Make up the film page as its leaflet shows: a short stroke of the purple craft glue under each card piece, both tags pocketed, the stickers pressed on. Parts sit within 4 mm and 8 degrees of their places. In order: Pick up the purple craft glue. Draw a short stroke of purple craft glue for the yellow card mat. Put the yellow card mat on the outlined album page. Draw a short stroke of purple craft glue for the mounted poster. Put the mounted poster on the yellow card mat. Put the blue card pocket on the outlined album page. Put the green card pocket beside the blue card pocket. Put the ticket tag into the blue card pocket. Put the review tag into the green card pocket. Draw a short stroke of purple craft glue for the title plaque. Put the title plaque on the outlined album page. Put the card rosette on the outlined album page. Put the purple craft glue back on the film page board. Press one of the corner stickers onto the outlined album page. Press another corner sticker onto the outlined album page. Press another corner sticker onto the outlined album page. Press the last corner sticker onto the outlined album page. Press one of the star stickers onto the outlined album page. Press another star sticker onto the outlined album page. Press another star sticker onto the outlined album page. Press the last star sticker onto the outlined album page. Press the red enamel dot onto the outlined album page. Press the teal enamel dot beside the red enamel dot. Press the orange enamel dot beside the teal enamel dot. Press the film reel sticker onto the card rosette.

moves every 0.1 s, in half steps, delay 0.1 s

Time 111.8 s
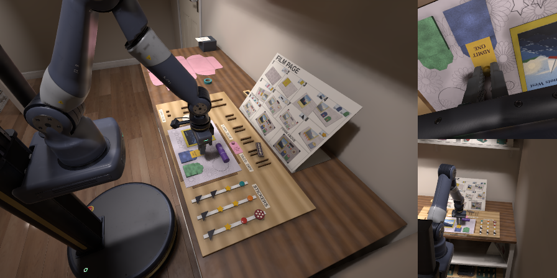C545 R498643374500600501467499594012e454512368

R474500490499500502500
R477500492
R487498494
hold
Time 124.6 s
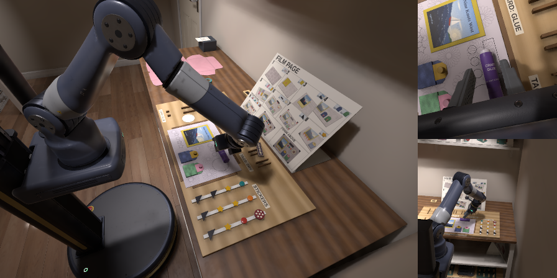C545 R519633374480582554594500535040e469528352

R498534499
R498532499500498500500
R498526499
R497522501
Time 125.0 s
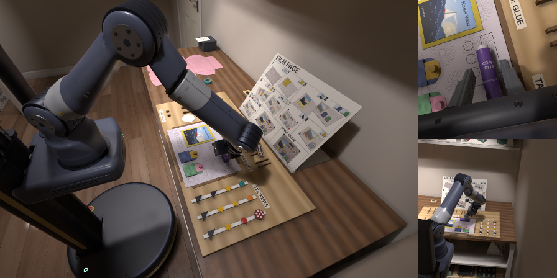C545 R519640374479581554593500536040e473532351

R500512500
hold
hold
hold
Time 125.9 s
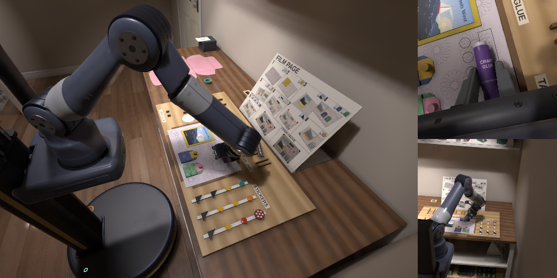C545 R519642374479581554593499536023e473533351

hold
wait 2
R497472501494500499500
R498448504483500494500
R497448512455500483500
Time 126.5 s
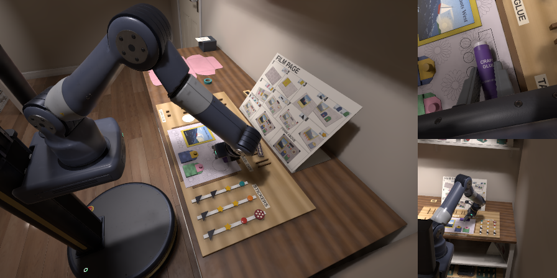C545 R519639374480584551593500536023e470528353

R494462517430500474500
R494472522418500468500
R496482522416500467500
R499488522421500470500
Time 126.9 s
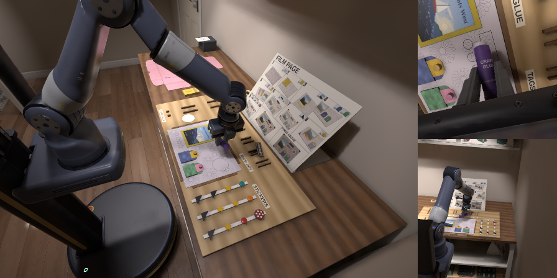C545 R518632378497600502594502535023e457515372

R498490519428500471500
R498494519429498471500
R499496517431498472500
R500506515439500476500
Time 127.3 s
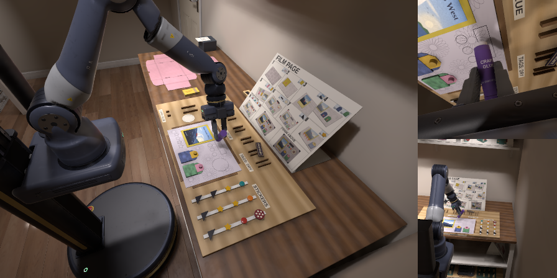C545 R518630382517585450594501534023e455519390

R499516513450500479500
R499520506471500486500
R499520497
R503512484
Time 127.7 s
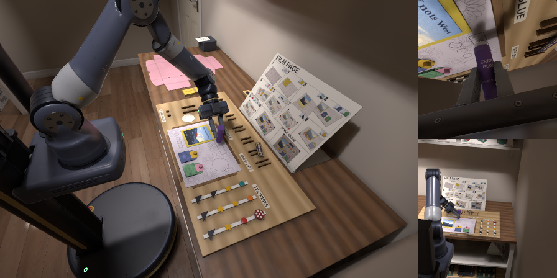C545 R518633384526563427594500534023e459529400

R508504473
R510504465
R511504463
R511504463
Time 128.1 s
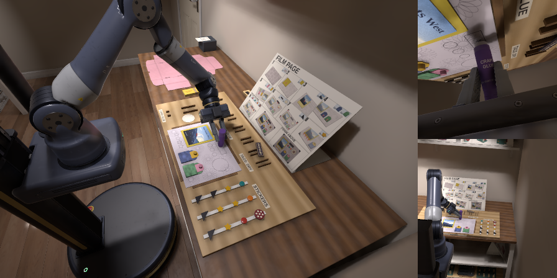C545 R520634379527563427594499534023e461528397

R509504467
R506504478
hold
hold
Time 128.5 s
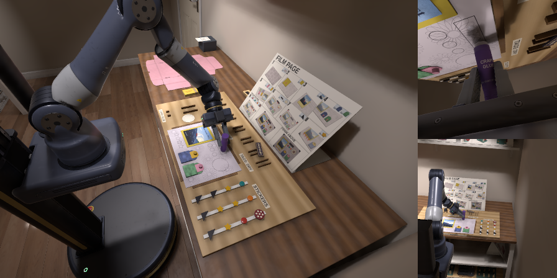C545 R522634374527563427594500534023e462528395

hold
R501488478
R503476460
R505482436
R507500424
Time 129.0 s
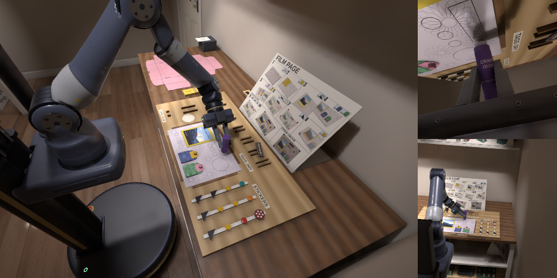C545 R522631368526563427594500534023e461525390

R505514447
R499518479
R487512494
R476504491
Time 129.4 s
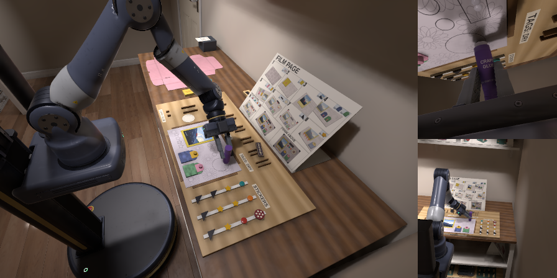C545 R523634359526563427594500534023e463525386

R468502487
R467502487
R465504486
R468504489
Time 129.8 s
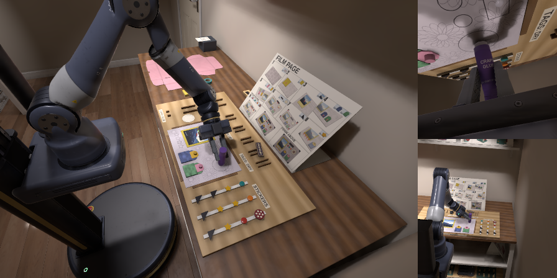C545 R517634357527563427594499534023e461523386

R479504493
hold
hold
hold
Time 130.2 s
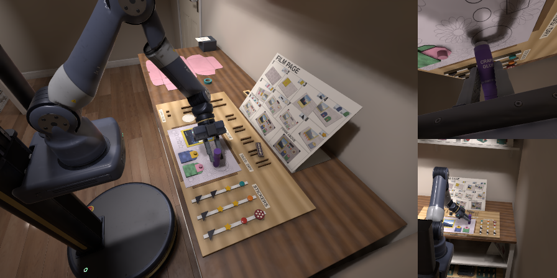C545 R514634356527563427594499534023e460522385

R491484509512500508500
R485468524525500512500
R474474545545500517500
R468494564561502524500
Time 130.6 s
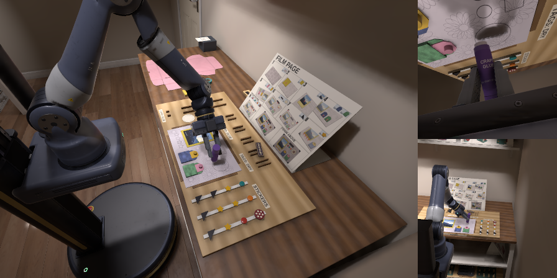C545 R511630362521577440594500534023e453514381

R468502573569500528500
R467504575571500527500
R467504575571500527500
R467504575571500527500
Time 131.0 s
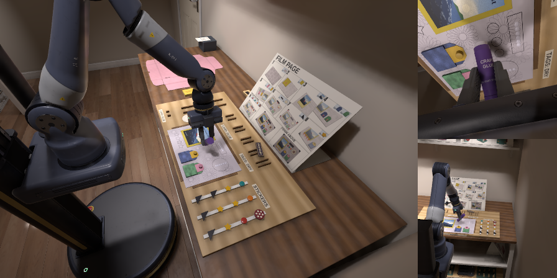C545 R503631378503599487594501535023e447509373

R467504575571500527500
R467506575571500527500
R471514572570500526500
R474524565564500523500
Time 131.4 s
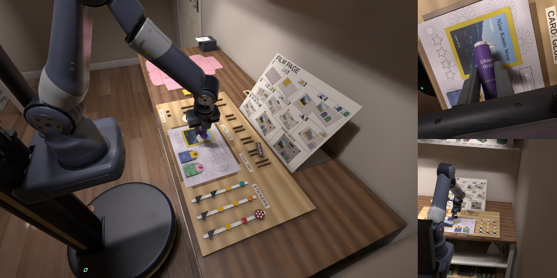C545 R497633394485591538593500536023e454512367

R481536540540500514500
R491542514515500505500
R496534503
R498522499
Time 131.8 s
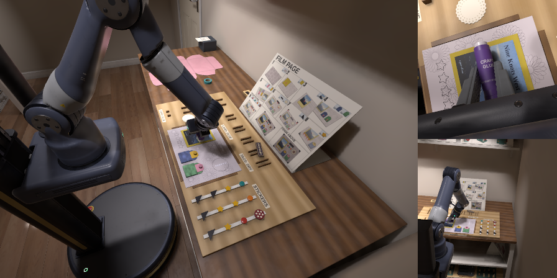C545 R495640400480582554593499536023e463520366

R498510499
hold
hold
R498502499499500502513
hold
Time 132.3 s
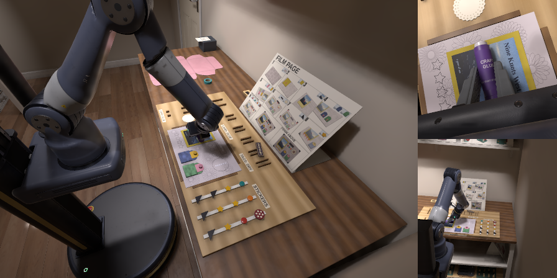C545 R495642400480581555593499536023e464521366

hold
hold
hold
hold
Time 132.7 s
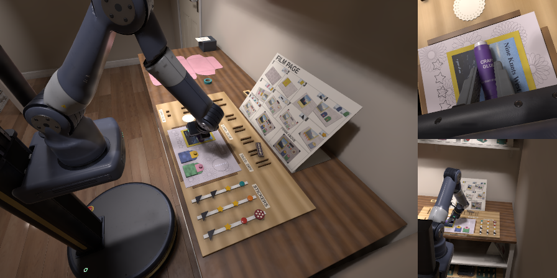C545 R495642400479581554593500536023e464521366

hold
hold
R500496500
R501494498
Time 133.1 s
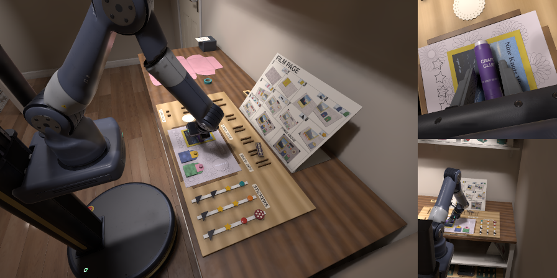C545 R495642400479581554593500536036e464521366

R500482496
R502462496
R522452490494504499500
R558458481483510499500
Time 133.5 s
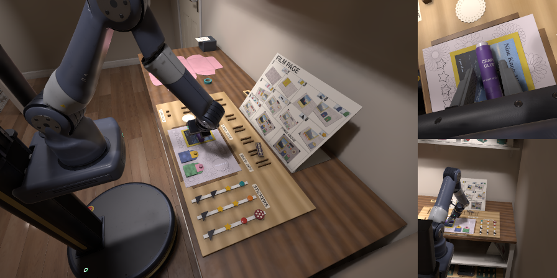C545 R496636399479582554594500535036e460517365

R586470472475512497500
R601484468470514497500
R607494464469518496500
R610498463467518496500
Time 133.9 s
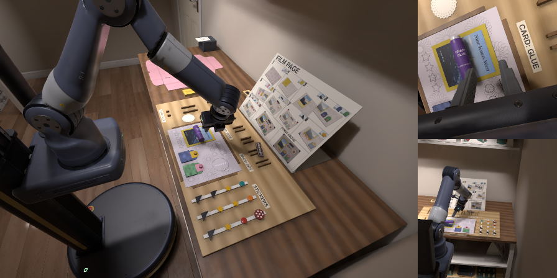C545 R515631392485591538597505525036e463520366

R609496465468518494500
R609496465470518493500
R607496464471518491500
R606498466471518491500
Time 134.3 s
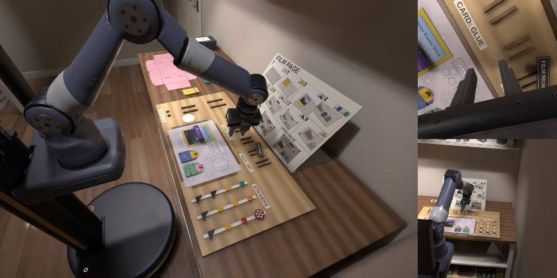C545 R539630384492598518599506510036e472531369

R591498472476516491500
R567498479482512492500
R540496486487506494500
R516498494
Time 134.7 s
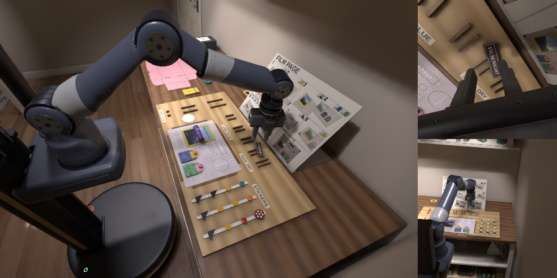C545 R557629378499600501600501499036e478541370

hold
hold
hold
R495518496500500500497
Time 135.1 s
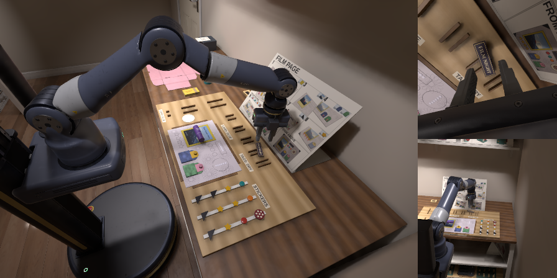C545 R558630378499600500600501499036e479542371

R494538495500500500497
R492548494
R494544495
R495534496
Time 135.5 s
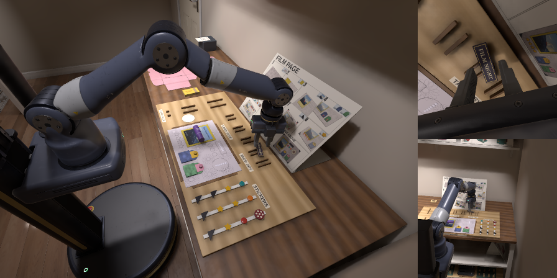C545 R557639377499600500600501499036e480545370

R496522498
R497510501
hold
hold
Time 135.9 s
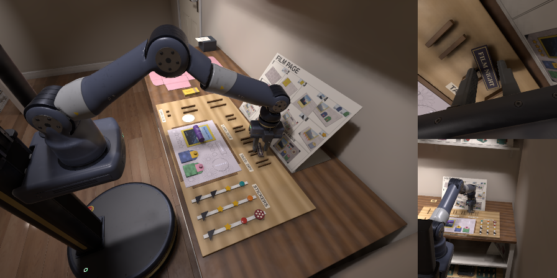C545 R556642377499600500600501499033e481546370

R498500499
hold
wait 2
R498498499500500500484
hold
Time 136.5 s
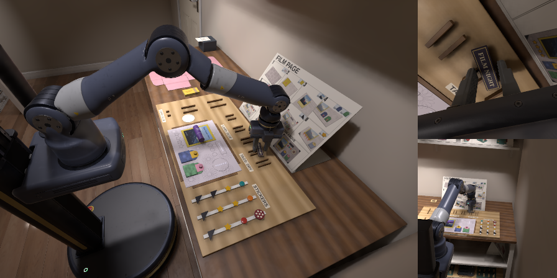C545 R556642377499600500600501499030e481546370

hold
hold
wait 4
R496472498
R487448500500496500500
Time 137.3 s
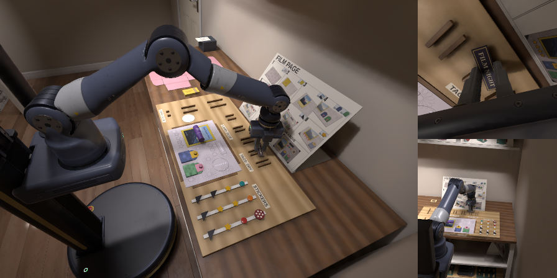C545 R556642377499600500600501499021e480545370

R449448505500486500500
R410468509500476500500
R385484510500468500500
R378498511500466500500
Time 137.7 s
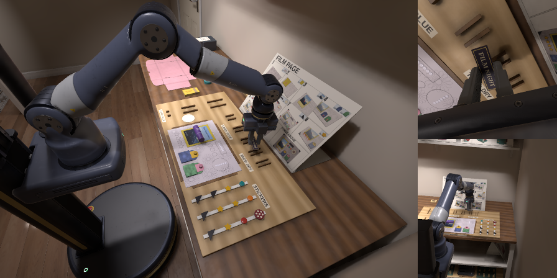C545 R543633378500600500599500511021e469528371

R380510512500468500500
R396518511499472502500
R436532505501482503500
R475540502
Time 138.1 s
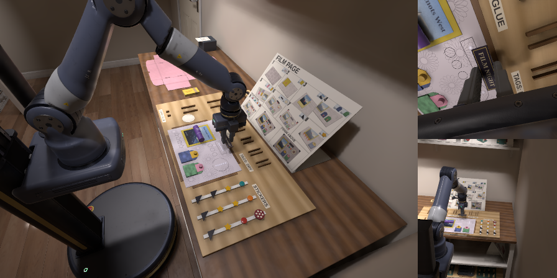C545 R520636381500600499594500534021e460518372

R495530497
hold
hold
hold
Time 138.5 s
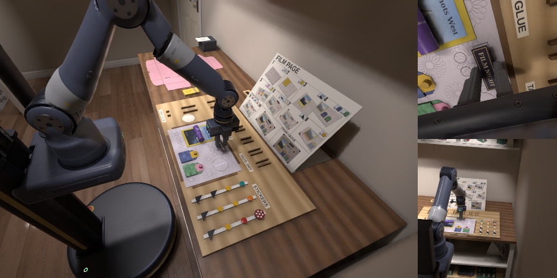C545 R518641381499600500594501535021e462520372

R500508500
R500516500
R498518499
R498512499
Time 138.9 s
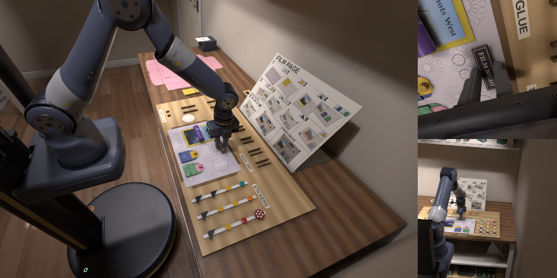C545 R519644381499600500594501535021e464522373

R498506499
R498504499
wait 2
R498504499500500500531
hold
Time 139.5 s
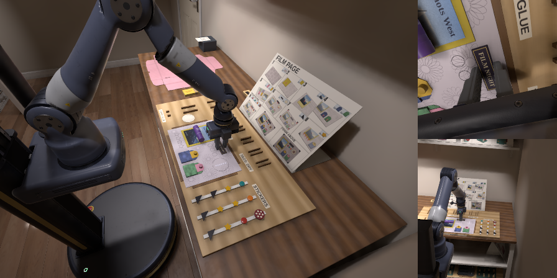C545 R519644381499600500594501535021e464522373

hold
hold
hold
hold
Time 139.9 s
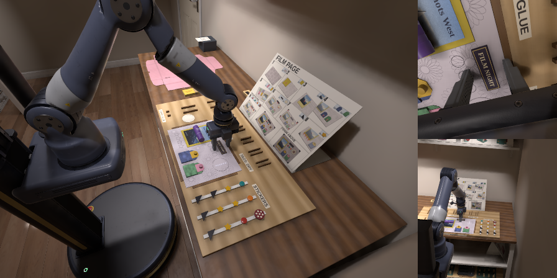C545 R519644381499600500594501535052e464522373

R496502498
R496500498
R496484500
R494460504
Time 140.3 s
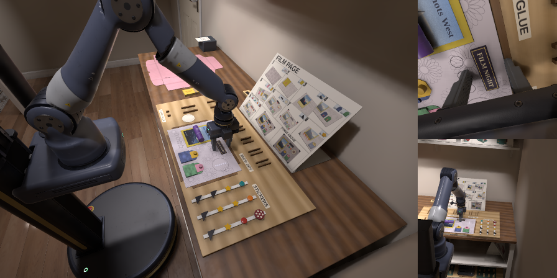C545 R519643381499600500594501535052e463521373

R480450524
R456458557500502500500
R438474581
R429484595500502500500
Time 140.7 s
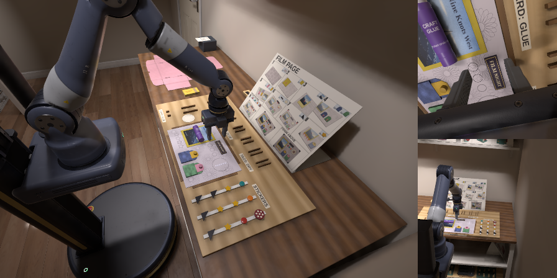C545 R510635393499600500594501534052e455515378

R426492598500502500500
R425494600500502500500
R426494598
R428494597502502501500
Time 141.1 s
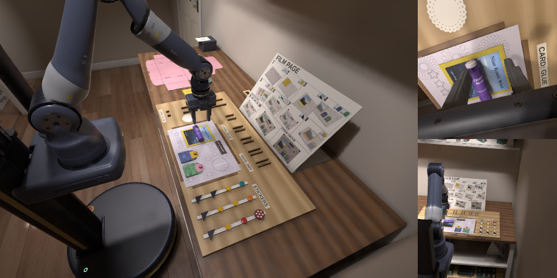C545 R495633414500600499595501532052e446511388

R437494583502504501500
R451496563
R472498536
R489498515
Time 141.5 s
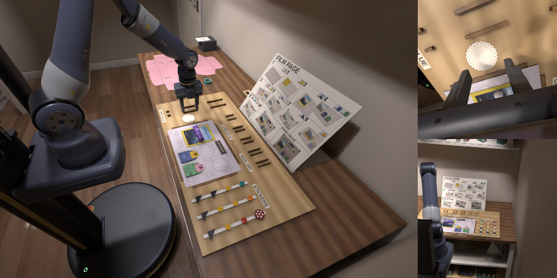C545 R484633429500600499595501531052e440511395

hold
hold
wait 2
R496520494500500500519
R493540490
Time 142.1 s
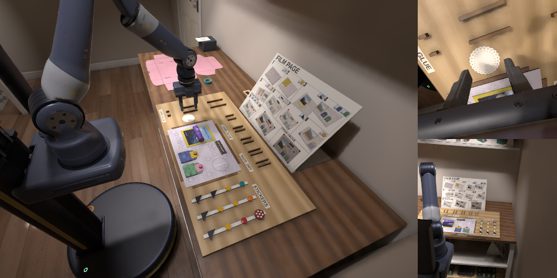C545 R484633429499600499595501531053e441511396

R493548490500502500500
R497542492
R498534495
R497524496
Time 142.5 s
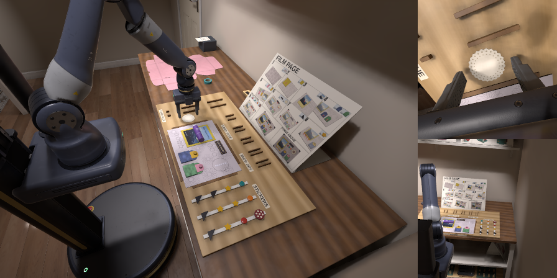C545 R483643428499600499595501530071e445516399

hold
R498502499
hold
hold
R499502497500500500483
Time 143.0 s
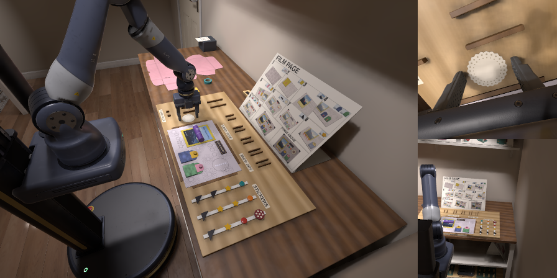C545 R483645428499600499595501530071e446516399

hold
hold
hold
hold
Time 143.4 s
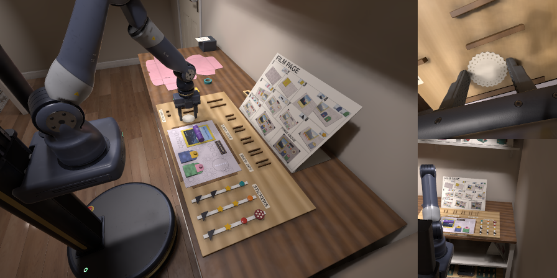C545 R483645428499600499595501530058e446516399

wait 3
R500474500
R502444496
R511418476
R523412451
R540446419
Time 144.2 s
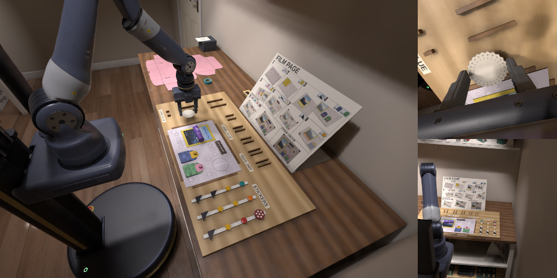C545 R485632424500600499595500530058e439508391

R554488395
R560510385
R561512383
R559512382
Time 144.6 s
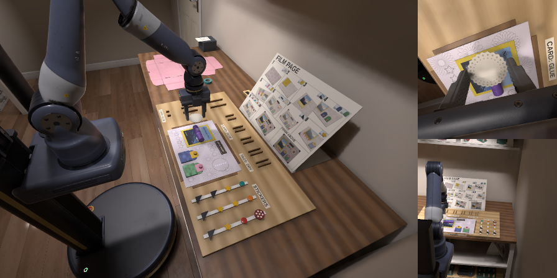C545 R496629402499600500595501530058e445508379

R559512384
R560514385
R561516383
R556518389
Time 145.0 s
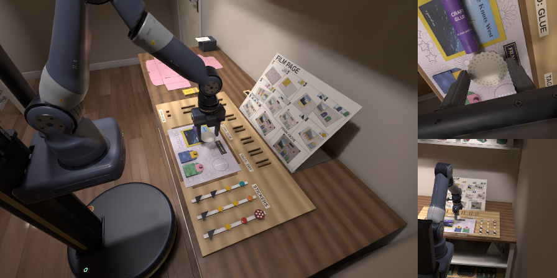C545 R509632377499600500595501530058e453512368

R549524404
R530536441
R511544476
R502530496
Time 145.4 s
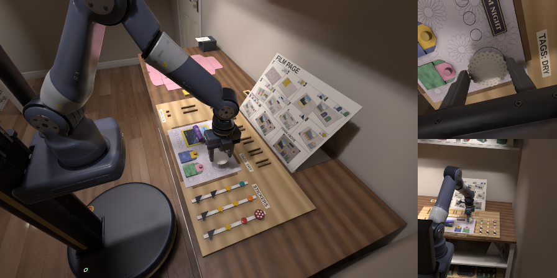C545 R517639360499600500595501530058e461518361

hold
hold
hold
R499508502
